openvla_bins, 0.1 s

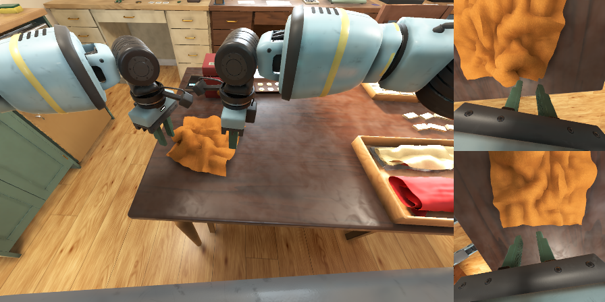R 18 -31 451, -1 61 79, 15 -78 61, 28. L -172 -40 481, -1 62 79, -36 73 -58, 28. Base. Head -3 52. Camera 421, 0 -62 -79

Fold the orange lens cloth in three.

124 135 125 129 133 135 64 129 129 128 128 129 130 64 128 128 128 128 128
